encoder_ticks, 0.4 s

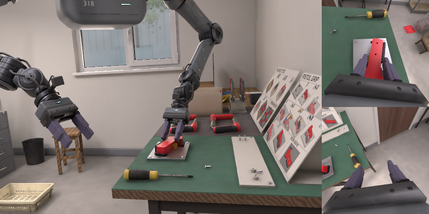R joints -6 65 -52 124 4 -29 -136, 340 -194 158, 58 40 -71, 57 -82 0, 68. L joints -25 57 -54 112 8 -9 -163, 182 163 55, 42 -57 -70, -80 -60 0, 44. Torso joints 579. Base. Camera 1081 -295 350, -89 42 -17, 44 90 -6
1976,2790,1451,3464,2093,1721,501,68,1767,2701,1436,3323,2138,1951,188,44,579,0,0,2048

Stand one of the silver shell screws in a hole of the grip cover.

1977,2789,1451,3464,2092,1720,501,68,1766,2729,1442,3364,2132,1924,199,44,579,0,0,2048
